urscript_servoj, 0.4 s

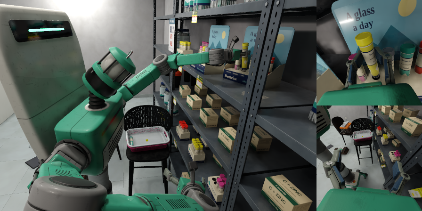R joints 139 46 24 116 24 -50 76, 417 -169 1233, -13 93 -35, 97 4 -25, 116. L joints 128 32 69 70 31 70 78, 747 411 1602, 82 57 5, 57 -82 -2, 26. Torso joints 467. Base. Camera 365 -705 1742, -8 91 -40, 100 9 1
servoj([2.4195, 0.8015, 0.4110, 2.0176, 0.4178, -0.8678, 1.3213]) # right
rq_move(0) # right
servoj([2.2377, 0.5562, 1.2127, 1.2260, 0.5378, 1.2264, 1.3542]) # left
rq_move(198) # left
set_torso([0.467])
set_base([0.000, 0.000, 0.0000])

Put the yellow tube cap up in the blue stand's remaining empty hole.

servoj([2.2395, 0.5670, 1.2124, 1.2600, 0.5331, 1.2465, 1.3723]) # left
rq_move(254) # left
set_base([0.000, 0.000, -0.0001])
